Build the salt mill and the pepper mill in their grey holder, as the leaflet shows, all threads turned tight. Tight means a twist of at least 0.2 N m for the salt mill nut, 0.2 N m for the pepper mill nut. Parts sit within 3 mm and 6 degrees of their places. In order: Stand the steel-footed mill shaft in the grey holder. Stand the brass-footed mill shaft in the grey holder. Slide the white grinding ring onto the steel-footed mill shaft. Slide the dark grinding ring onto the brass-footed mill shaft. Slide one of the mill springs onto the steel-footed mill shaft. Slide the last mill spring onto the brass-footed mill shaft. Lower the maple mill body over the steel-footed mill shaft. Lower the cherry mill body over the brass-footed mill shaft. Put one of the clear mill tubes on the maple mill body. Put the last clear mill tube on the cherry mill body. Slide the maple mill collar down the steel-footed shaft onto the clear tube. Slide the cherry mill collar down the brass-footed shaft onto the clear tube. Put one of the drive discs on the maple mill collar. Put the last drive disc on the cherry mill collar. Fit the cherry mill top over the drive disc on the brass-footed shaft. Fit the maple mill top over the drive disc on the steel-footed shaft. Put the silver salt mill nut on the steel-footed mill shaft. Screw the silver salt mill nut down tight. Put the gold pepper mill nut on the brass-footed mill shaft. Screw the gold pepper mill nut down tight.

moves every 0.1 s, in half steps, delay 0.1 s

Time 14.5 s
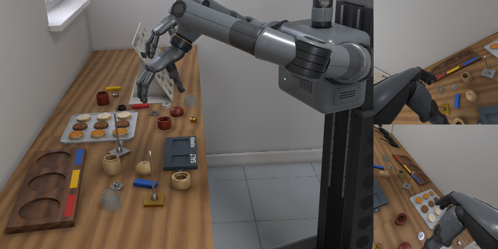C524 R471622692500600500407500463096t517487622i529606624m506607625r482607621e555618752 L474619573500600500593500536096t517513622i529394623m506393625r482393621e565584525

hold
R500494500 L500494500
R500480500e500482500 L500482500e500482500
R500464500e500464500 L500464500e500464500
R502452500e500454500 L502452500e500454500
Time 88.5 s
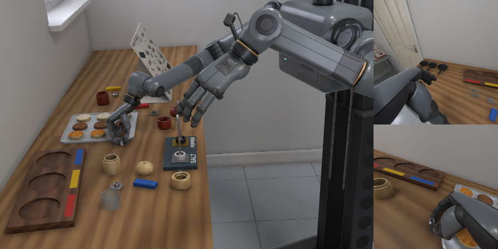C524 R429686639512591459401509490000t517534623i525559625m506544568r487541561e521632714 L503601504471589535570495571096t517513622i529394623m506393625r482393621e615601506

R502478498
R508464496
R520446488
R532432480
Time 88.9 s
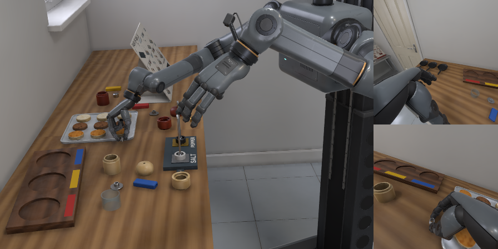C524 R431678637512591459401509490000t517534623i525559625m506544568r487541561e521630716 L503602504471589535570495571096t517513622i529394623m506393625r482393621e615601506

R542422472
R550418468t501505499i499495498m500500499r500500499
R554418466t502506499i500494498
R554422466t502507498i500493497m500500498r500501498
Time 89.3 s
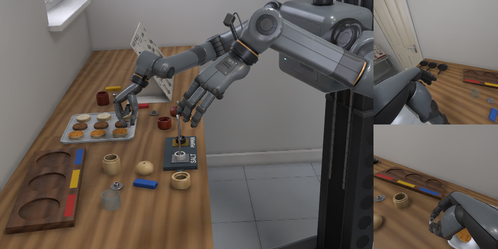C524 R441661631512591459401509491000t517534623i524558625m506544567r487541560e521627720 L503601504471589535570495571096t517513622i529394623m506393625r482393621e615601506

R560430460500500500500t502508497i499492497m500500497r500501498
R566440456t502509497i499491497r500501498e492488500
R574448452m500501498r500501498
R578458450
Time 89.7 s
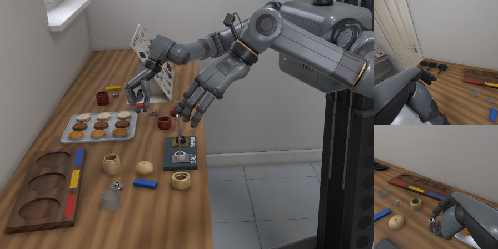C524 R455648621511591459401508491000t517535623i524557624m506544564r486543558e520625720 L503602504471589535570495571096t517513622i529394623m506393625r482393621e615601506

R582462446
R580462448
R578464448
R572470454
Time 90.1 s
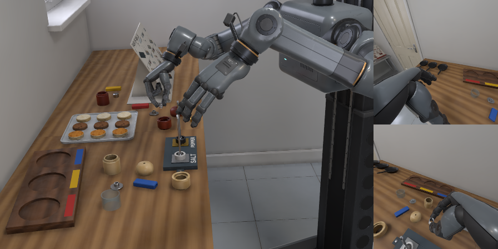C524 R473640610512591459401509491000t517535623i524557624m506545564r486543557e517626714 L503601504471589535570495571096t517513622i529394623m506393625r482393621e615601506

R554484464
R534500478
R516510490t502506499i500494498
R506510498t502503500i500497499m500500501r500499501
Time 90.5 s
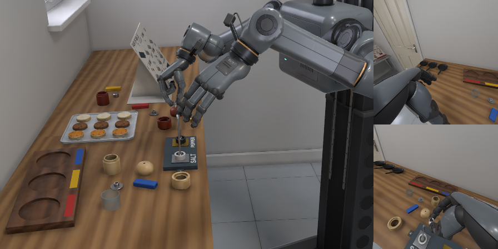C524 R481639605512591460401509491000t517535623i524557624m506545564r486543557e516628710 L503602504471589535570495571096t517513622i529394623m506393625r482393621e615601506

R500508500m500499502r500499502
hold
R500500500m500499502r500499502
hold
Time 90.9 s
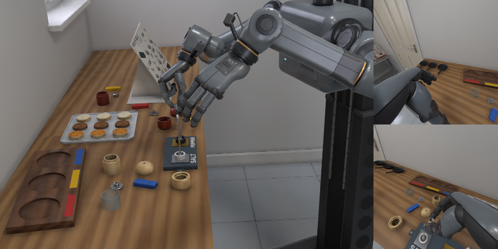C524 R481640604512591459401509490000t517534624i524558624m506544566r487541559e516628710 L503602504471589535570495571096t517513622i529394623m506393625r482393621e615601506

hold
R502504496496500498500
R504506490492500496500
R504510488488500494500
R504512486488500494500
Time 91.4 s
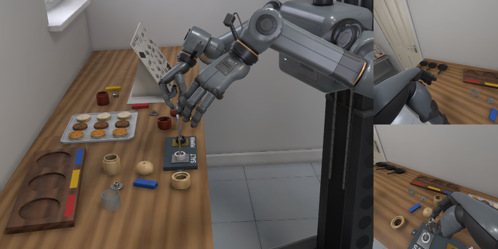C524 R482641603515588455401511490000t517534624i524558624m506544567r487541560e517630710 L503602504471589535570495571096t517513622i529394623m506393625r482393621e615601506

R502514492492500496500e506506504
R502512496
R500510500
R500508500
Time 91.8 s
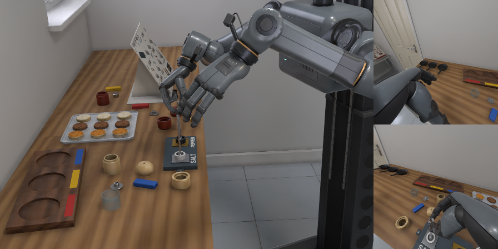C524 R482643601516586452401513489000t517534624i524558624m506544567r487541560e518631711 L503602504471589535570495571096t517513622i529394623m506393625r482393621e615601506

R500506500
R500504500
hold
hold
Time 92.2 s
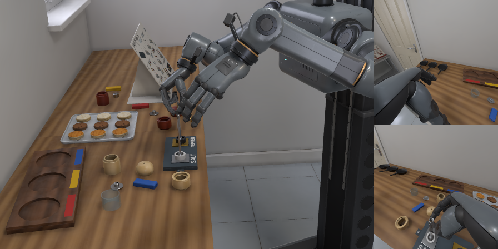C524 R482644601516586452401513489000t517534624i524558624m506544567r487541560e519632711 L503601504471589535570495571096t517513622i529394623m506393625r482393621e615601506

Rt500504498m500500501
hold
R500504500
R500516500
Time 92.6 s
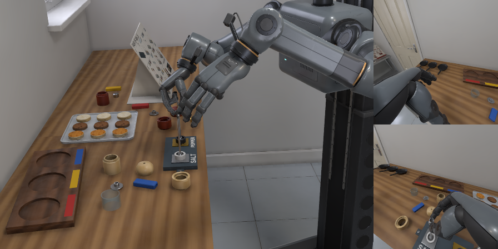C524 R482645601516586452401513489000t517534623i524558624m506544567r487541560e519632711 L503601504471589535570495571096t517513622i529394623m506393625r482393621e615601506

R502532500
R502558500
R500580500
R500592500
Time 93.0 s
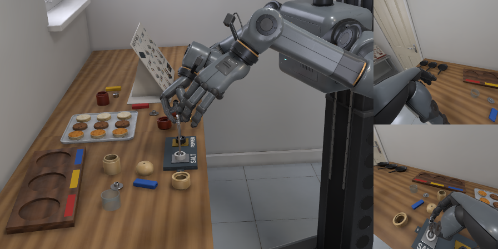C524 R482656601516586452401513489000t517534623i524558624m506544568r487541560e523636712 L503601504471589535570495571096t517513622i529394623m506393625r482393621e615601506

R500592500
R500576500e522518504
R502556500e516512504
R500538502e512510502
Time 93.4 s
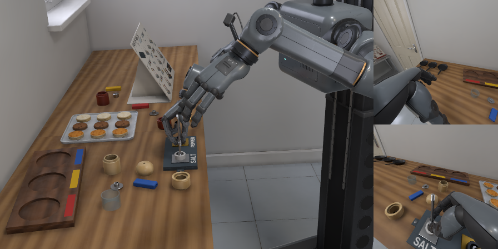C524 R482673601516586452401513489000t517534623i524558624m506544568r487541560e528640713 L503601504471589535570495571096t517513622i529394623m506393625r482393621e615601506

R500526502e508508500
R500512500e504504500
R500506500e502502500
hold
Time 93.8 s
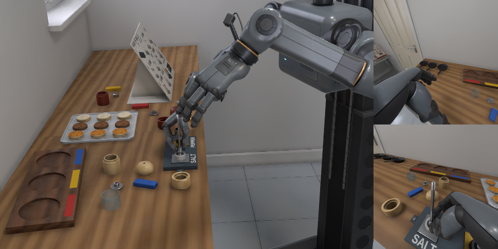C524 R482677601516586452401513489000t517534623i524558624m506544568r487541560e529642713 L503602504471589535570495571096t517513622i529394623m506393625r482393621e615601506

hold
hold
R500500500t501502500i500498500
Rt500499500i500499500
Ri500501500
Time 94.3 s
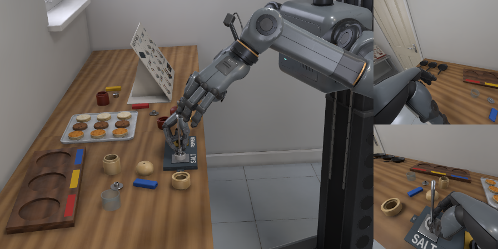C524 R482677601516586452401513489000t517534623i525558625m506544568r487541560e529642713 L503601504471589535570495571096t517513622i529394623m506393625r482393621e615601506

Rt500498500i500502500
Rt500498500i500503500
R500498500t500497500i500503500
R500488502t500494500i500507500m500500503r500499503
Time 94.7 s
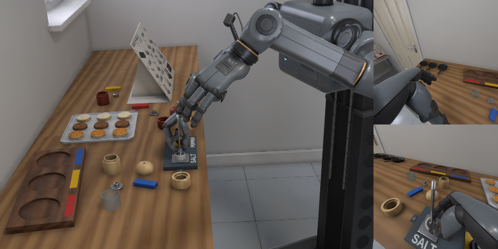C524 R482677601516586452401513489004t516532623i525561625m506544568r487541560e529642713 L503601504471589535570495571096t517513622i529394623m506393625r482393621e615601506

R498470504t500494500m500500505r500499505
R498440506m500500505r500499505
R498414506i500502500m500500504r500500504
R498398506e468464502
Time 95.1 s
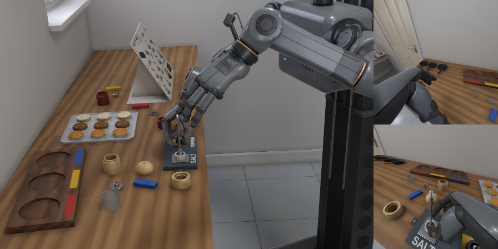C524 R482667602516586451401513489013t516526623i525567625m506544573r487540565e526638714 L503601504471589535570495571096t517513622i529394623m506393625r482393621e615601506

R500392504e464460498
R500388504m500500501e464460492
R498388504e464460488
R496396510e468462490
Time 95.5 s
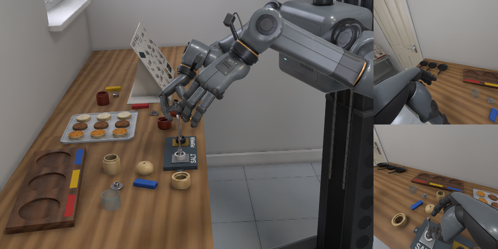C524 R482644603516586451401512489014t516525623i525567625m506544575r487540566e518630713 L503601504471589535570495571096t517513622i529394623m506393625r482393621e615601506

R494410516e476466496
R492440522e488474506
R492468524
R494488516
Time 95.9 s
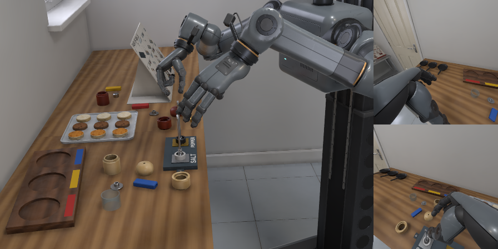C524 R480628607516586452401513489014t516525623i525567625m506544575r487540566e515624713 L503602504471589535570495571096t517513622i529394623m506393625r482393621e615601506

hold
hold
hold
B502500495
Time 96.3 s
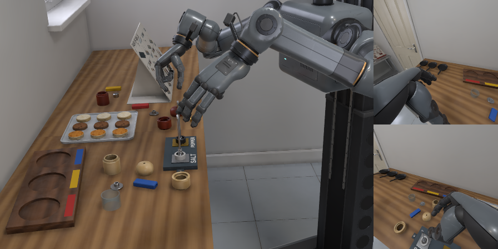C524 R480627608516586452401513489014t516525623i525567625m506544575r487540566e516624714 L503602504471589535570495571096t517513622i529394623m506393625r482393621e615601506

B508500482
L498500502 B514500466
R494502502 B515499460
B511500470
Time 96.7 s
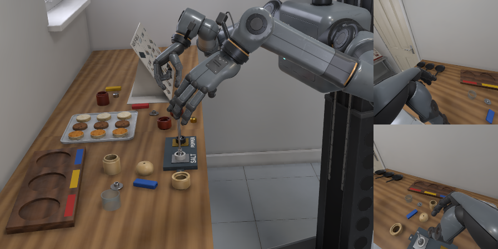C524 R475626615513586451401512496014t516525623i525567625m506544575r487540566e518624720 L492601510473589537574495567096t517513622i529394623m506393625r482393621e600601504

B506500491
R510496497 B507500514
B513500532
L503502490 B522501546
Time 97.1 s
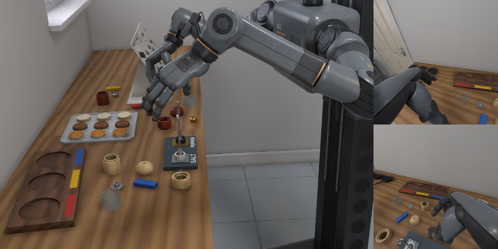C524 R471626617512586450401512497014t516525623i525567625m506544575r487540566e513624717 L486601512474589537575495565096t517513622i529394623m506393625r482393621e598601503

R491504493 L491508491 B529501557
R490506494 B534502564
L498502498 B537502569
B537502571
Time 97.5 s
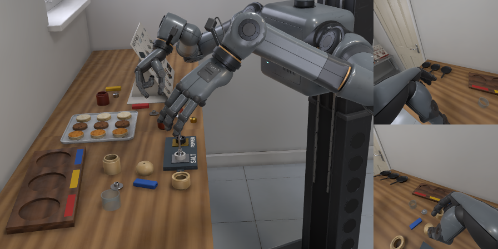C524 R463627588521586453403513480014t516525623i525567625m506544575r487540566e486624693 L496602487468589532563495578096t517513622i529394623m506393625r482393621e610601499

R506496499500500500500 B535502569
B532502563
B528502553
L499498504 B521501539
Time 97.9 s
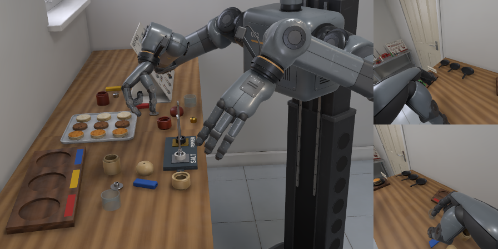C524 R462627555530586459409513461014t516525623i525567625m506544575r487540566e463624664 L514602463462589525546495589096t517513622i529394623m506393625r482393621e623601497

B513501523
R502498507 L502496507
R501496509 L501494509
hold
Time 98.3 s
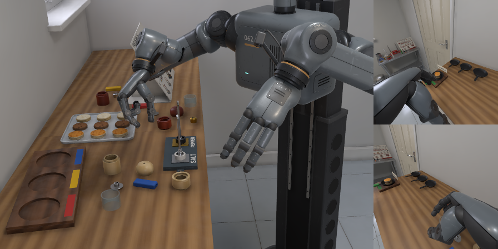C524 R463627545532586461411513456014t516525623i525567625m506544575r487540566e459624657 L520602456461589523541495591096t517513622i529394623m506393625r482393621e625601497

hold
R499502497
hold
L500500500
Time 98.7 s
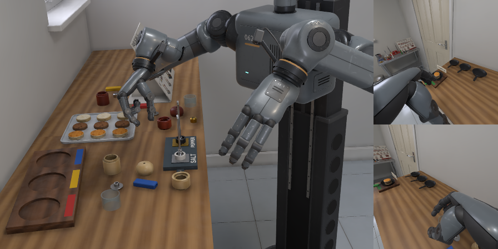C524 R462627546532586460411513456014t516525623i525567625m506544575r487540566e459624658 L520602456461589523541495591096t517513622i529394623m506393625r482393621e625601497

hold
hold
hold
R485502512500506500500
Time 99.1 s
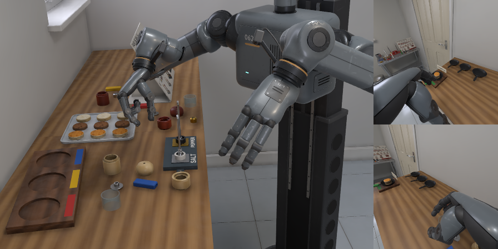C524 R462627546532586460411513456014t516525623i525567625m506544575r487540566e459624658 L520601457461589523541495591096t517513622i529394623m506393625r482393621e625601497

R466504528500512500500
R446508548500518500500
R430510564503524499500
R421510569503526499500
